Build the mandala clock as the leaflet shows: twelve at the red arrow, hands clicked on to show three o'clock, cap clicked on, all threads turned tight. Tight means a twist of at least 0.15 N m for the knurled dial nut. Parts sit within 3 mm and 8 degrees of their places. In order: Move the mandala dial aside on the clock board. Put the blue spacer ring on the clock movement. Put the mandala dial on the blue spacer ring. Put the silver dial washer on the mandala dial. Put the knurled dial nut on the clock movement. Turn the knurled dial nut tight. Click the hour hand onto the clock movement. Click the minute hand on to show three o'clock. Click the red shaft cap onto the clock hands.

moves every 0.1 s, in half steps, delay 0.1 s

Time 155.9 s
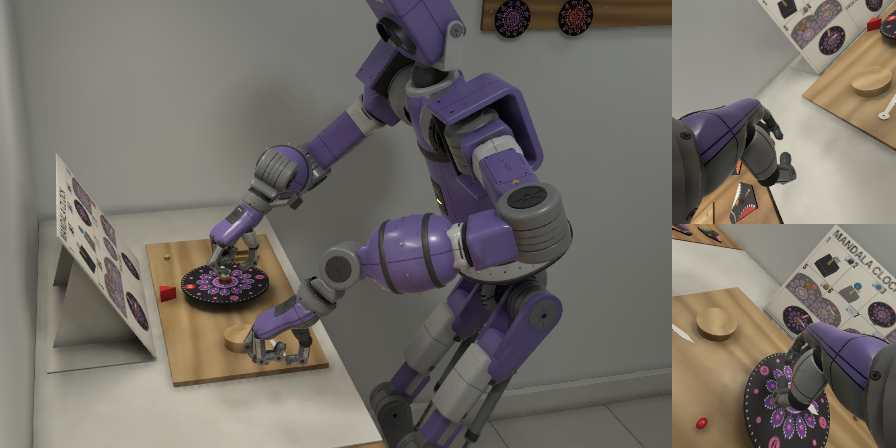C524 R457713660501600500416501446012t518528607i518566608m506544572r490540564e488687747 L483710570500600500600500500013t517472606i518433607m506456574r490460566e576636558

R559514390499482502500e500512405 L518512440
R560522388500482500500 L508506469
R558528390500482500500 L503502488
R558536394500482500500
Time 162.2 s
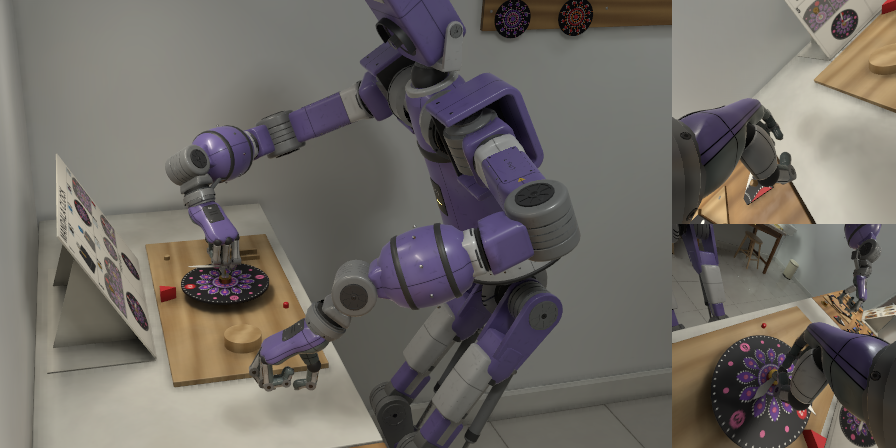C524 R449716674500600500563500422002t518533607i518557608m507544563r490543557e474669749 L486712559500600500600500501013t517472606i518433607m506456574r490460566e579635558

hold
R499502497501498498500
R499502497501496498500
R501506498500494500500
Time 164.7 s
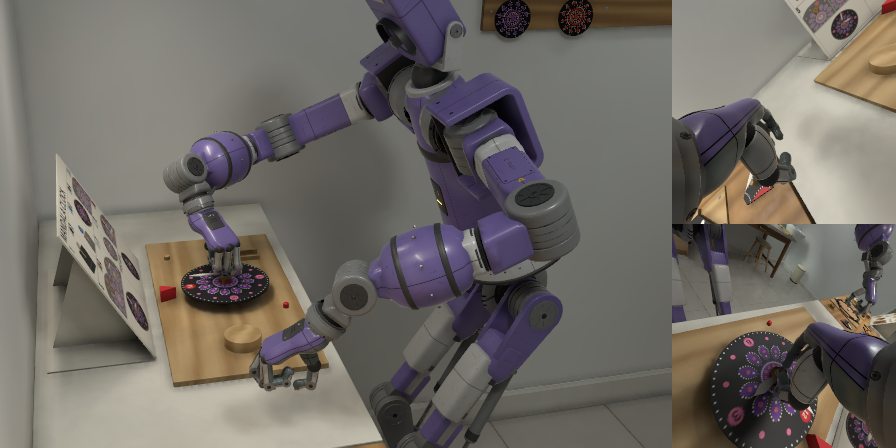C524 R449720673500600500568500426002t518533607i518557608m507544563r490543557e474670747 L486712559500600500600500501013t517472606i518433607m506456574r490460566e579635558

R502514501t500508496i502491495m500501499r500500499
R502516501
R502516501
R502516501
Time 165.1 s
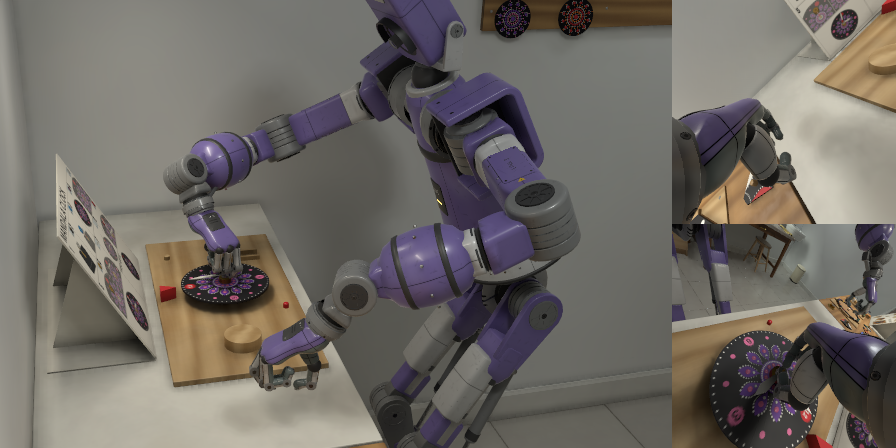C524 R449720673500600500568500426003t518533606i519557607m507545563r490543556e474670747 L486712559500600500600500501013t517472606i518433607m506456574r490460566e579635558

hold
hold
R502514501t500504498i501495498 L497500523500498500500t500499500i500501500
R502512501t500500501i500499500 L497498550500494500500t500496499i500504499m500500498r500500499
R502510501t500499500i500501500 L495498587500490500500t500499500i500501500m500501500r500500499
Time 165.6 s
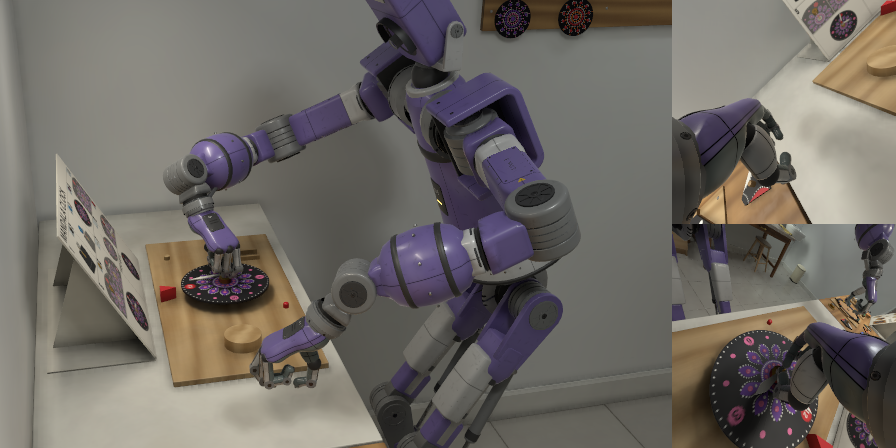C524 R449720673500600500568500426003t518533606i519558607m507545562r490543556e474670746 L486712564500600500600500503011t517471606i518435607m506456574r490460566e579635558

R502506501t500498500i500502500 L493496607500486500500t501496499i501504499m500500499r500500498
R502502501t500497500i500503500 L493498620500484500500t500501500i500499500m500500501r500500501
R502492501t500496501i499503500 L494500623500484500500
R499476502 L495504625500484500500
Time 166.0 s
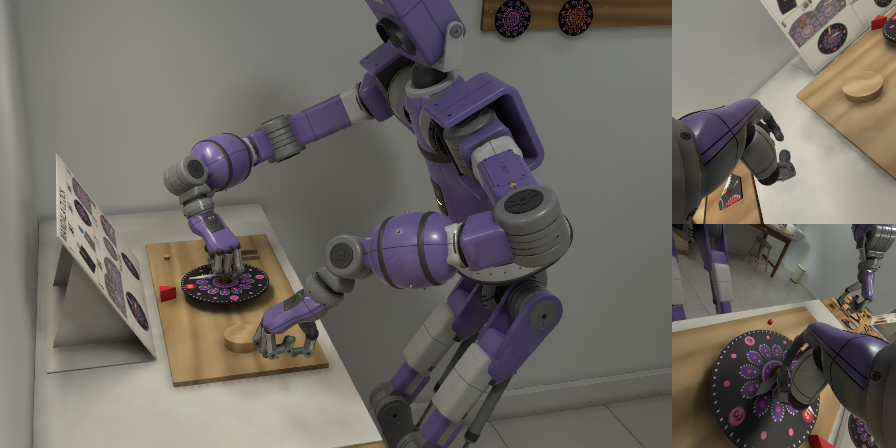C524 R449720673500600500568500427008t518530606i519561607m507545562r490543556e474670747 L485712588500600500599500513009t517470606i518435607m507456574r490460566e572639558

R498462506500506500500t500500501i499503500m500499504r500498504 L494506623500484500500i500500501
R496460520501520498500m500498507r500499505 L493510624500484500500e402556512
R494468536501536498500t499498500i499504501m500498507r500499505 L493514620500486500500
R492476551500550500500m500500506r500499505 L493518624500486500500
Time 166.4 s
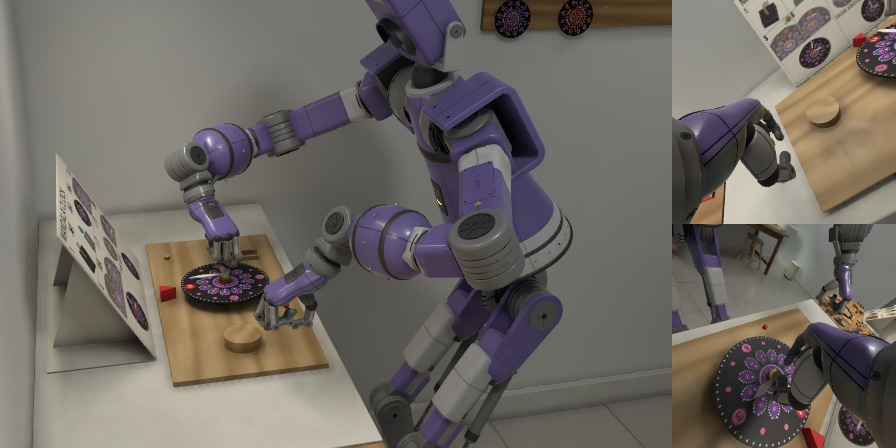C524 R449713676500600501561500420009t518530607i518563607m507544568r490542560e474668750 L483713610500600500597500523010t517471606i518435608m507456574r490460566e560648559

R493484555500556500500m500500505r500499505 L496522623501484498500
R492488557498558499500i500501500r500499504 L496524621500484500500e388580575
R489490558498558499500 L495526619500486500500e394576591
R489492558500558500500 L493528618500486500500e407574603
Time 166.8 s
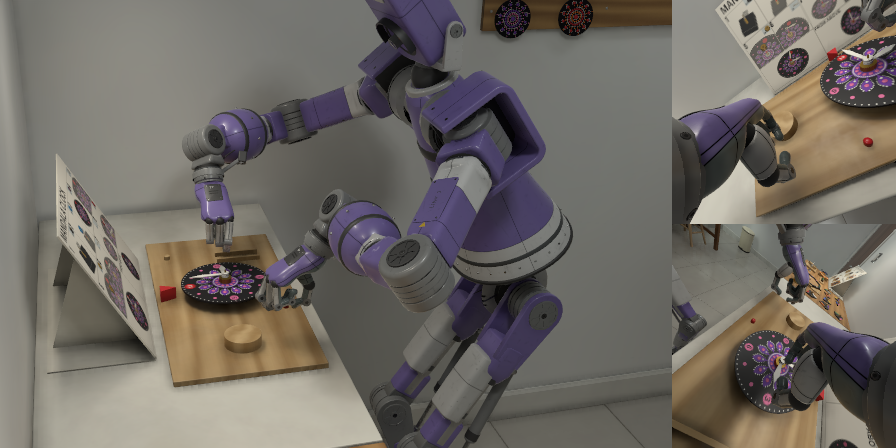C524 R447710687501600500524500403012t517527607i517566608m507543574r490540566e481666766 L482717635500600500594500533010t517471606i518435608m507456574r490460566e536664570

R491496559500560500500 L496530617500486500500e420572612
R491496561500560500500 L497526598498488499500e443554598
R491500559500560500500 L499518566498492499500e467534571
R490502556500558500500 L499508534
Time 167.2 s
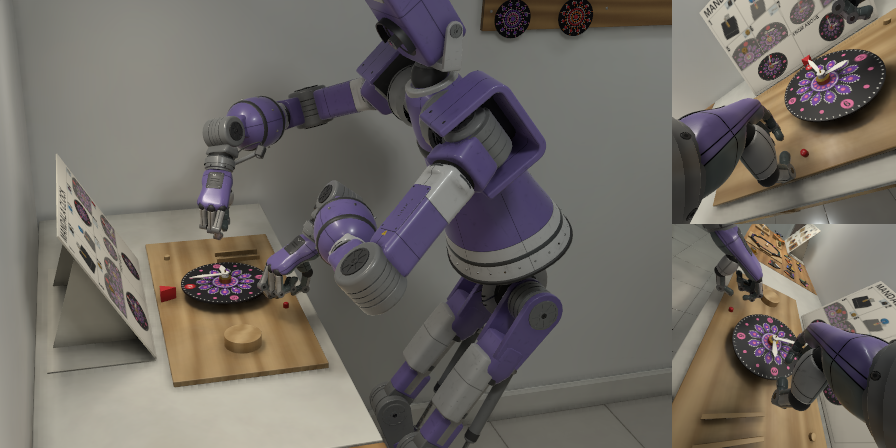C524 R445709702500600500476500403013t517527607i517566608m507543574r490540566e492660784 L481723658500600500590500543010t517471606i518435608m507456574r490460566e518679595

R493506555500560500500
R491506559500560500500
R491508559500560500500
R491512559500560500500
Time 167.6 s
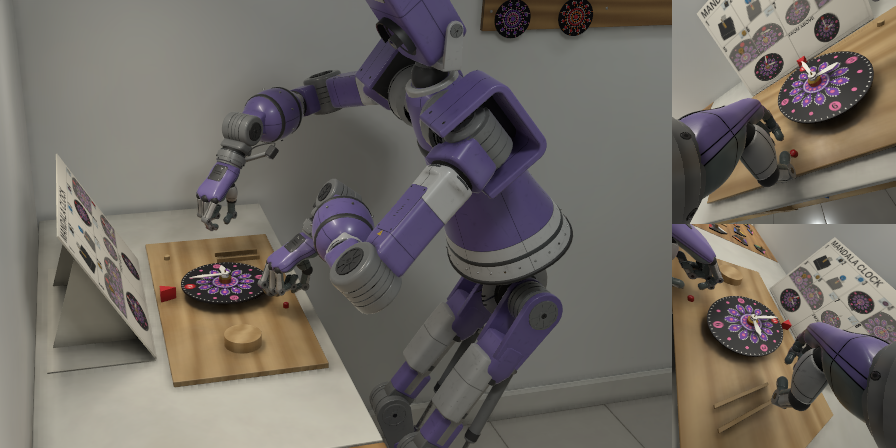C524 R443710712500600500442500418013t517527607i517566608m507543574r490540566e499655791 L481723660500600500590500543010t517471606i518435608m507456574r490460566e518680597

R491514555500558500500
R492510546500548500500
R495508535500534500500
R497504518500518500500
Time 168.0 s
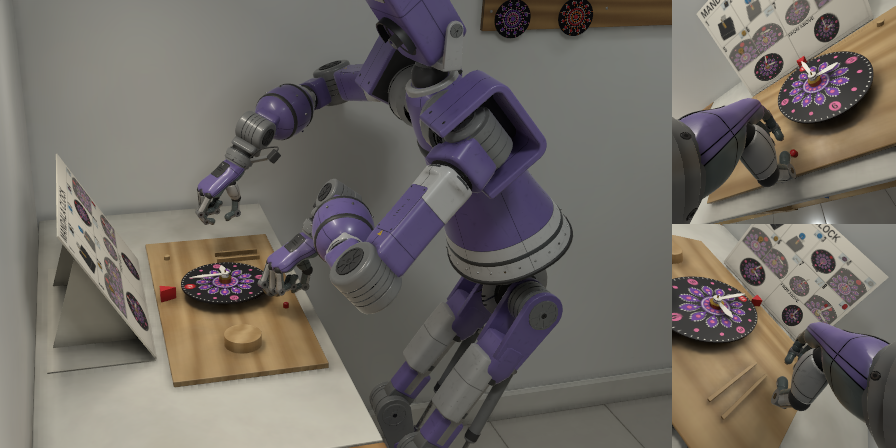C524 R441712722500600500417500445013t517527607i517566608m507543574r490540566e505651796 L481723660500600500590500543010t517471606i518435608m507456574r490460566e518680596

hold
R500500500500502500500
hold
hold
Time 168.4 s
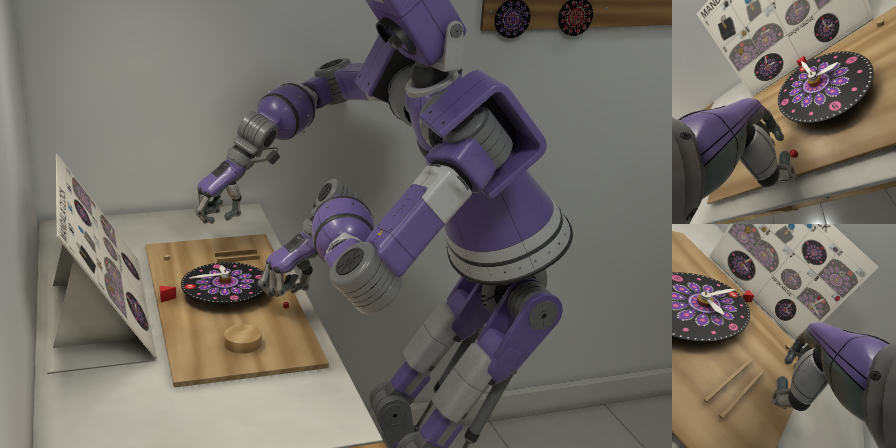C524 R441713724500600500414500450013t517527607i517566608m507543574r490540566e506650796 L481723660500600500590500543010t517471606i518435608m507456574r490460566e518680596

L500512500
L501522503
L501528503
L501528503502500501500
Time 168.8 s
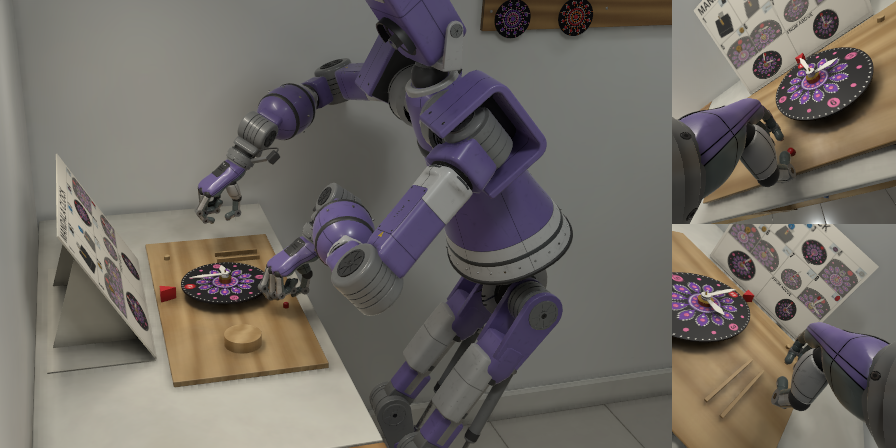C524 R441713724501600500414500449013t517527607i517566608m507543574r490540566e506650796 L481727660500600500590500543010t517471606i518435608m507456574r490460566e519681597

L500522500
L500516500
hold
hold
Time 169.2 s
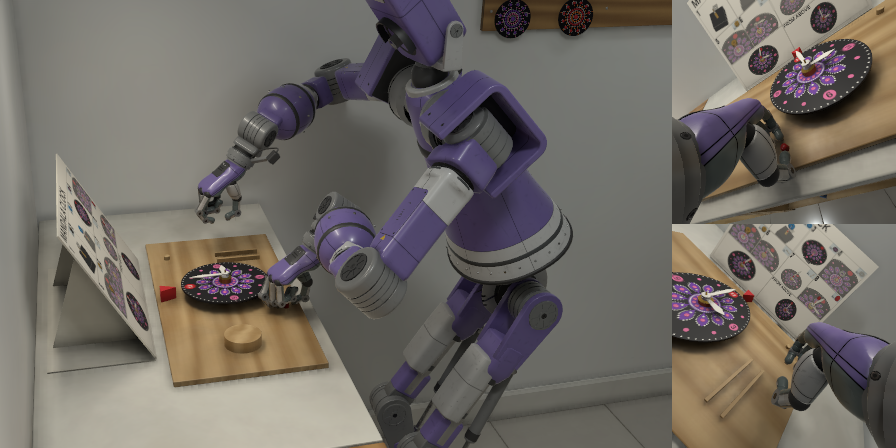C524 R441713724501600500414500449013t517527607i517566608m507543574r490540566e506650796 L481731660500600500590500543010t517471606i518435608m507456574r490460566e520683597

hold
Lt500495500i500505500
hold
Li500505500
Li501505500
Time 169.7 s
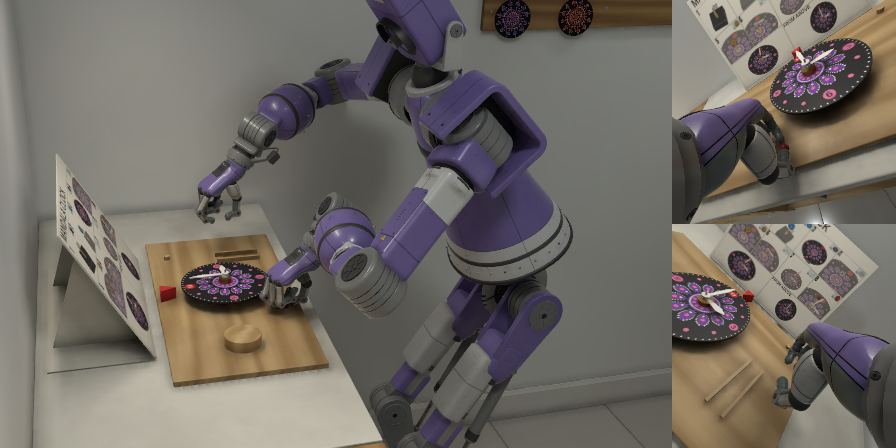C524 R441713724501600500414500449013t517527607i517566608m507543574r490540566e506650796 L481731660500600500590500543003t517467606i518440608m507456574r490460566e520683597

Li501505500
Lt501498500i501506499
Lt501500500i500501499
Lt501497498i501503497m500500498r500500498
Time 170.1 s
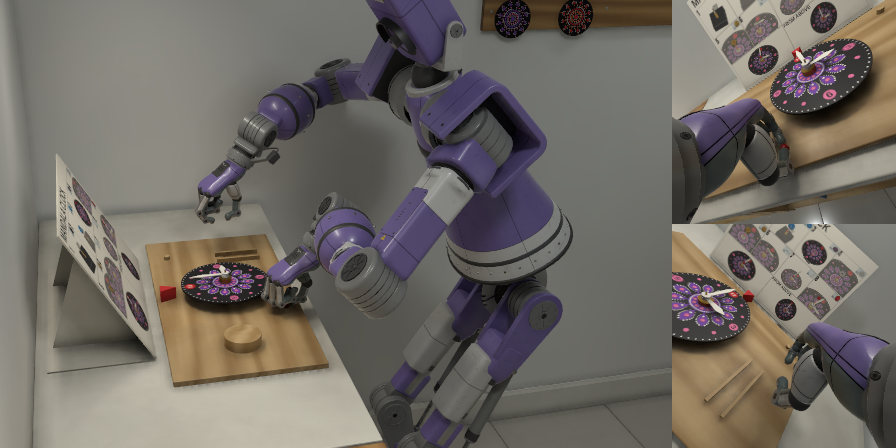C524 R441713724501600500414500449013t517527607i517566608m507543574r490540566e506650796 L481731660500600500590500543001t518466607i519444608m507456574r490460566e520682597

Lt501494496i501506496m500500497r500500497
Lm500500497r500500497
Lt500492497i501508497m500500497r500500497
Lm500500497r500500497
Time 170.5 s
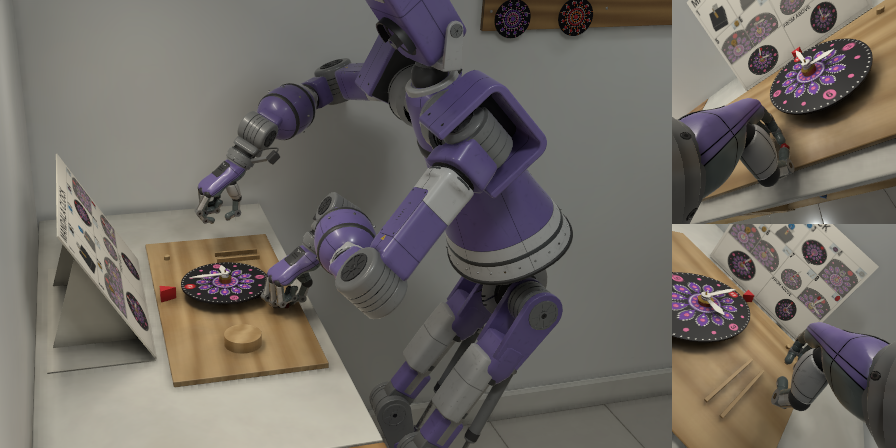C524 R441713724501600500414500449013t517527607i517566608m507543574r490540566e506650796 L481731660500600500590500543001t518466606i519444607m507456571r490460563e520682597

Lm500500497r500500497
Lt501492496m500500497r500500497
hold
Lm500500497r500499497
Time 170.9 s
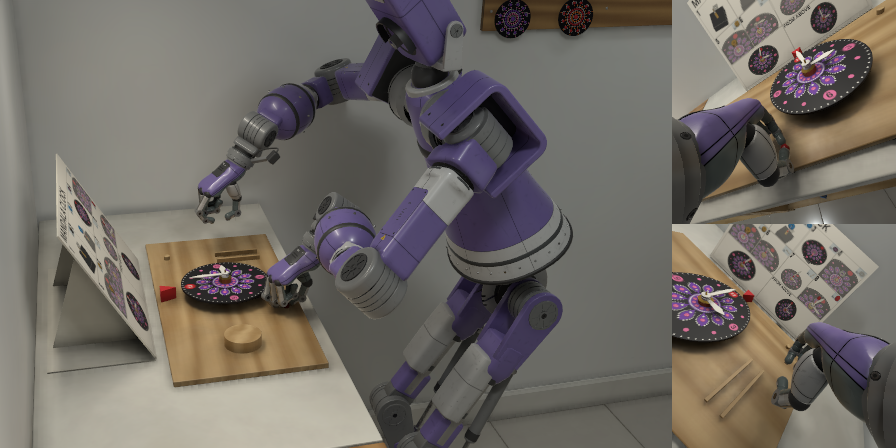C524 R441713724501600500414500449013t517527607i517566608m507543574r490540566e506650796 L481730660500600500590500543000t518466606i519444608m507456567r490460559e520682597

hold
Lm500500497
Lm500499498r500499499
hold
hold
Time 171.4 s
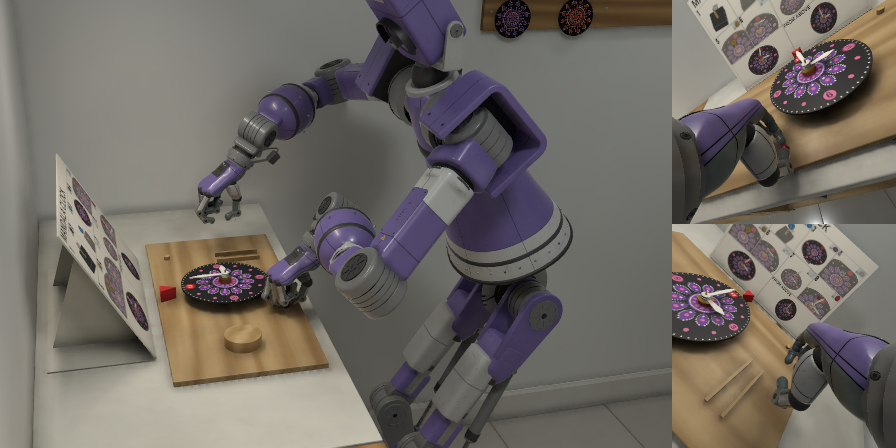C524 R441713724501600500414500449013t517527607i517566608m507543574r490540566e506650796 L481730660500600501590500543001t518466606i519444608m507455563r490458556e520682597

L502498501
L500490500
L488470504e481488505
L472452510e467480513
L445446523e456476528
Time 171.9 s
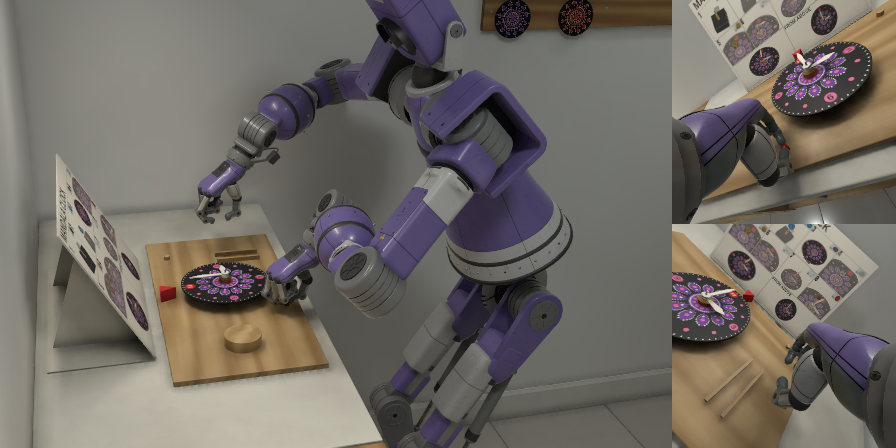C524 R441713724501600500414500449013t517527607i517566608m507543574r490540566e506650796 L480726661500600500590500543001t518466606i519444608m507455563r490458556e517680598

L420448532e449472542
L404452539498500499500e445468551
L402460540e448468554
L407474538e458472552
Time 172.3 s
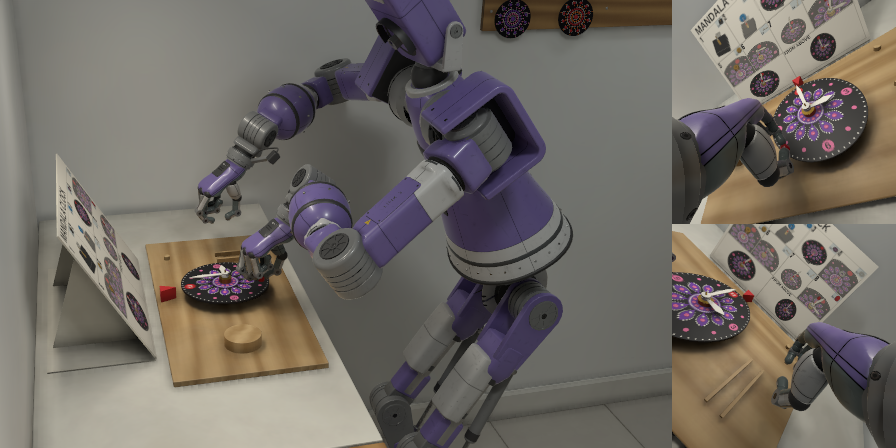C524 R441713724501600500414500449013t517527607i517566608m507543574r490540566e506650796 L466717666500600500590500543001t518466606i519444608m507455563r490458556e509676604

L420488532e467480545
L451502521
L479512509
L495512502
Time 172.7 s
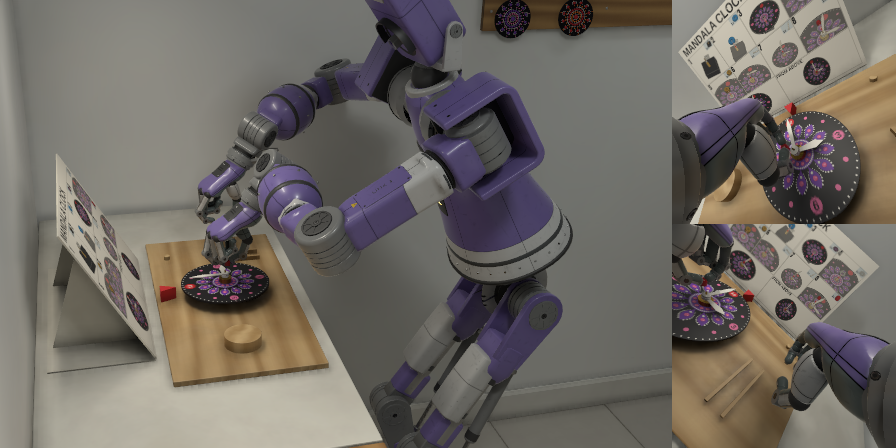C524 R441713724501600500414500449013t517527607i517566608m507543574r490540566e506650796 L450714673501600500590499543001t518466606i519444608m507455563r490458556e501672614

hold
hold
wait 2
L501502498
L501506498
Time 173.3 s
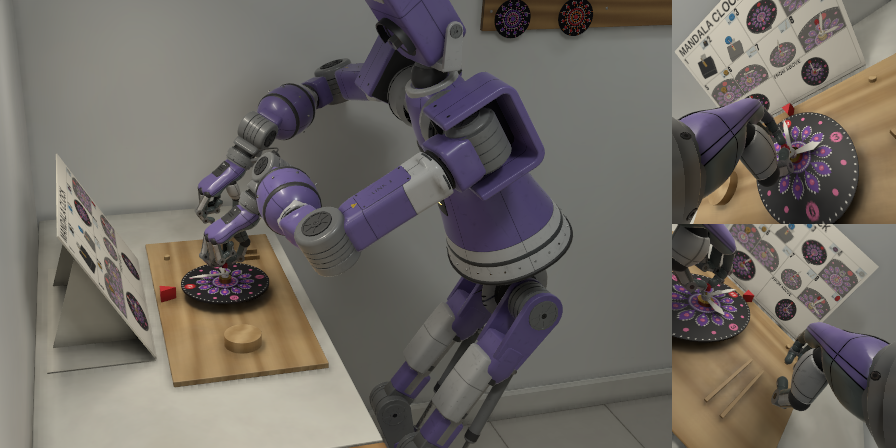C524 R441713724501600500414500449013t517527607i517566608m507543574r490540566e506650796 L449715673500600500590500543001t518466606i519444608m507455563r490458556e502672614

L500508500
L500508500
L502508501
L500508500
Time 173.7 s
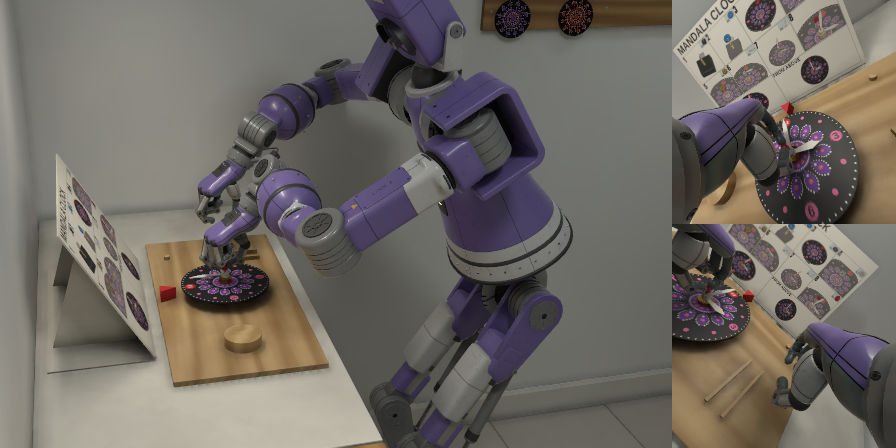C524 R441713724501600500414500449013t517527607i517566608m507543574r490540566e506650796 L449717673500600500590500543001t518466606i519444608m507455563r490458556e502673614

L500508500
L500506500
hold
hold
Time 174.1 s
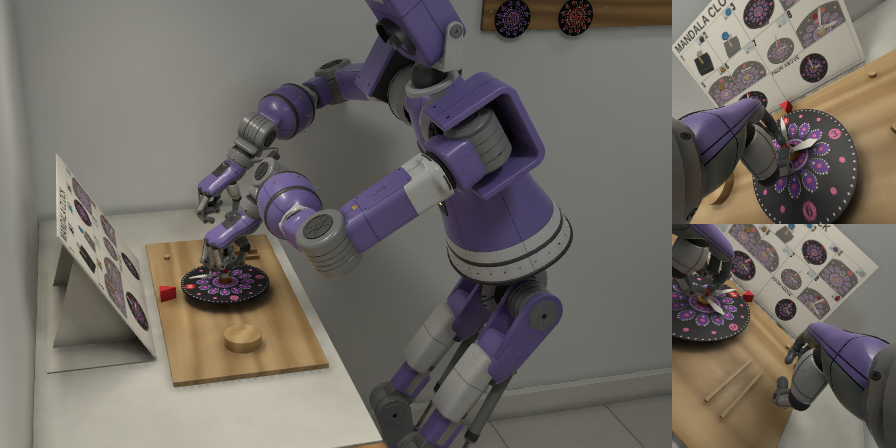C524 R441713724501600500414500449013t517527607i517566608m507543574r490540566e506650796 L449718673500600500590500543001t518466606i519444608m507455563r490458556e502673615

L500504500
L500508500
L500510500
L500510500500500500500
L500510500
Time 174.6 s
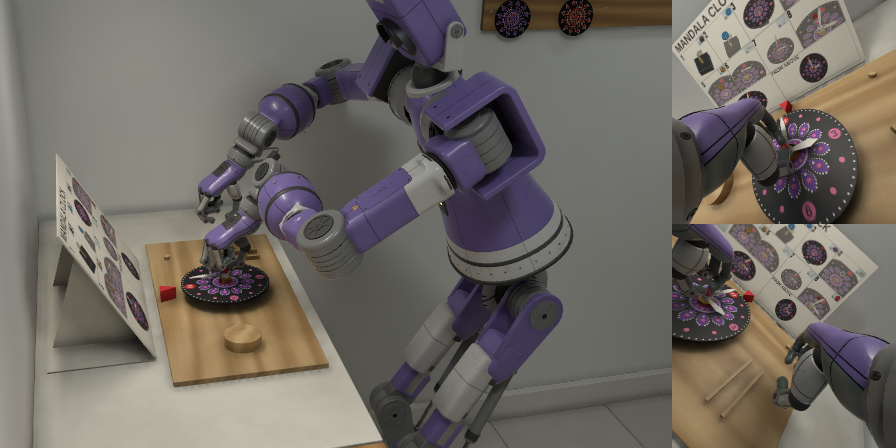C524 R441713724501600500414500449013t517527607i517566608m507543574r490540566e506650796 L449719673500600500590500543001t517466606i519444608m507455563r490458556e503674615

L500510500
L500510500500500500500
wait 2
L500504500t500496498i500504498
L500508500t500500501i500501500
L500506500t500501500i500499500
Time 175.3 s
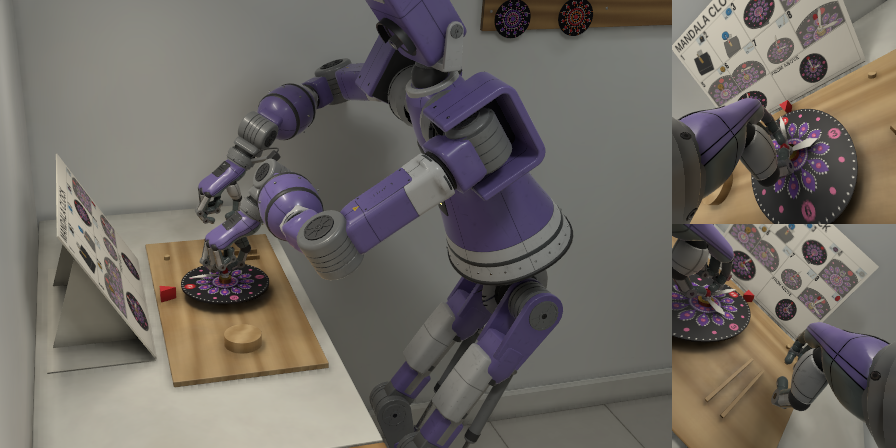C524 R441713724501600500414500449013t517527607i517566608m507543574r490540566e506650796 L449719673499600500590500543001t517466606i519444608m507455563r490458556e503674615

L501504498t500502500i500498500
L500498500t500503500i500497500
L501492498t500504500i499497500
L501478496
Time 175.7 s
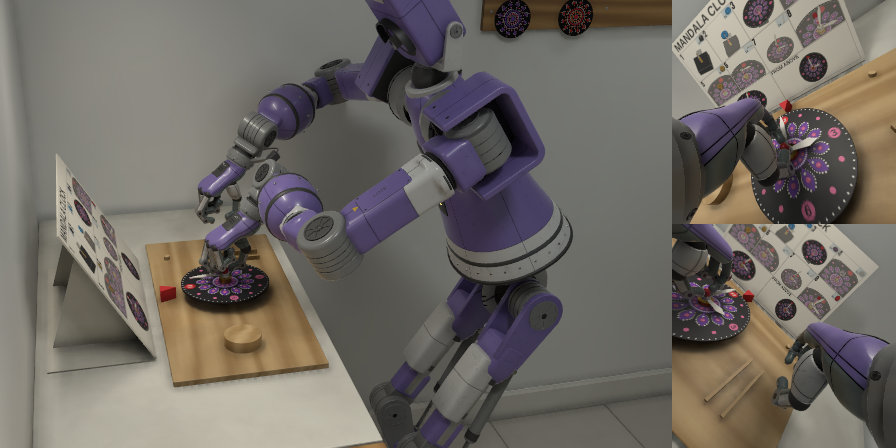C524 R441713724501600500414500449013t517527607i517566608m507543574r490540566e506650796 L450718673500600500590500543006t517469606i518441608m507455563r490458556e503674614

L507464488i499495500m500501505r500501504
L524452467t500506501i499491500m500502507r500501505
L543444442t499511501i498487500m500501507r500501505
L559446424501500498500t499509501i499490500m500500506r500501505e525480422
